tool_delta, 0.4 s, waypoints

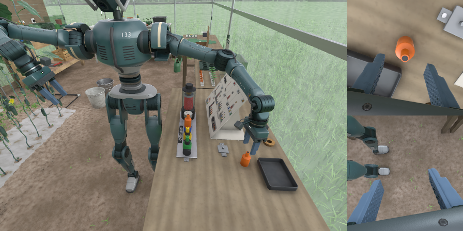R -476 345 650, 43 90 3, 8 -1 -100, 66. L 317 538 552, 0 100 -1, -8 1 100, 58. Base. Camera 648, -1 56 83, 100 1 0

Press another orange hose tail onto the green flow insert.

R500500500500500500500 L500501506
